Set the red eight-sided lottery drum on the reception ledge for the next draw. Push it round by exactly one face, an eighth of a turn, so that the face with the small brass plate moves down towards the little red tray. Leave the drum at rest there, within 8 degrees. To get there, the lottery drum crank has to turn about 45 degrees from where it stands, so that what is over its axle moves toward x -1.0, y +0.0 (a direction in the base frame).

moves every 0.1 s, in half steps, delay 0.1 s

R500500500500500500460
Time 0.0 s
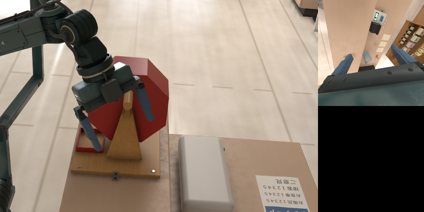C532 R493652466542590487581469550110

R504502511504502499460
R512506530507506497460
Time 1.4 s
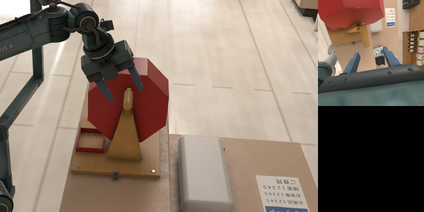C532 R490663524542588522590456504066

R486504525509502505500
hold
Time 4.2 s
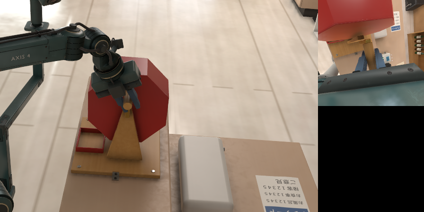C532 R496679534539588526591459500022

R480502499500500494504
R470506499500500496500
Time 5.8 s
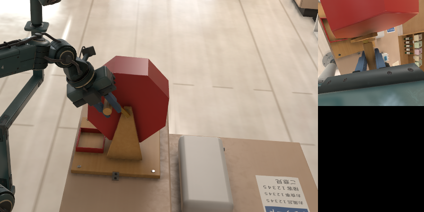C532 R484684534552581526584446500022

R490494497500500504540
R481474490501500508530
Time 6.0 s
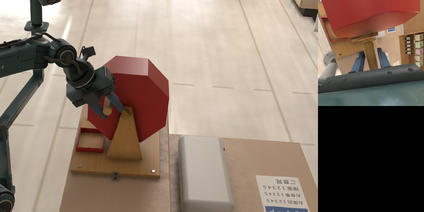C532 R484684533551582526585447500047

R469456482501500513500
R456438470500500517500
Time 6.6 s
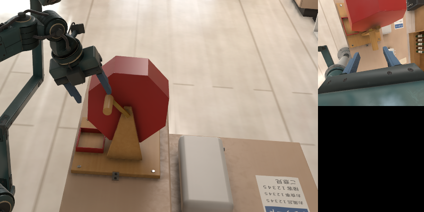C532 R472666525537589527592461500066

R489484489
hold
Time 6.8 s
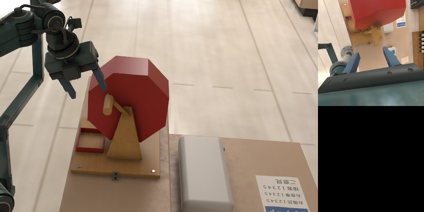C532 R469663523534590527593464500066

hold
hold
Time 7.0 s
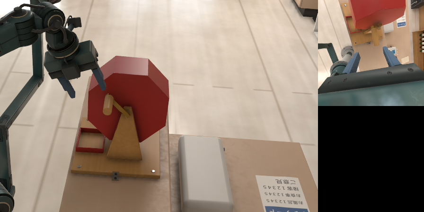C532 R469663523534590527593464500066

hold
hold
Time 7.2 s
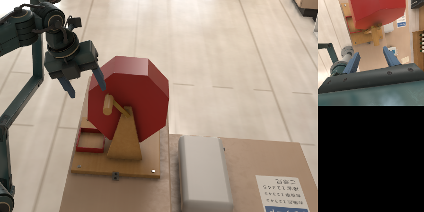C532 R469663523534590527593464500066

hold
hold
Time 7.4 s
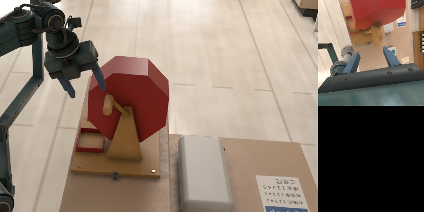C532 R469663523534590527593464500066

hold
hold
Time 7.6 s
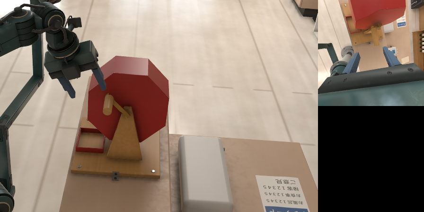C532 R469663523534590527593464500066

hold
hold
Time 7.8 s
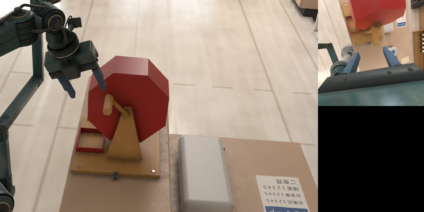C532 R469663523534590527593464500066

hold
hold
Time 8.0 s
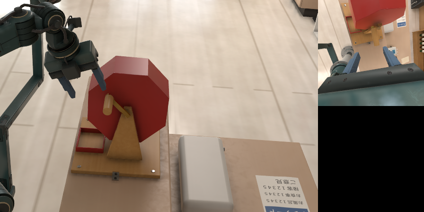C532 R469663523534590527593464500066

hold
hold
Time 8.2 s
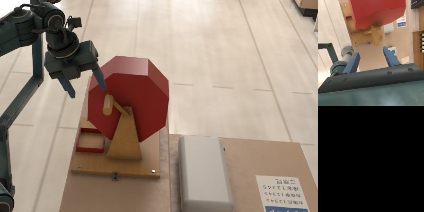C532 R469663523534590527593464500066

done
